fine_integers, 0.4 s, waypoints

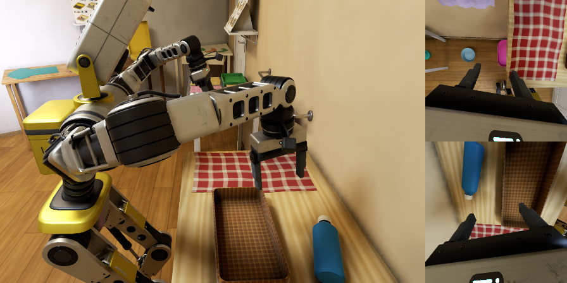R 503 -241 178, 14 -1 -99, -97 -18 -13, 95. L 389 280 201, 36 -9 -93, -25 -97 0, 65. Base. Camera 303 -754 553, 8 88 -47, 100 -9 -1
50307,-24098,17815,-23469,19592,-1723,9500,38901,28009,20061,30140,-3786,5827,6500,0,0,0

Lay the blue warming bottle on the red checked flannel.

51656,-25508,16971,-22443,20742,-1827,9500,38899,28009,20066,30145,-3780,5824,6200,-1,-1,-3
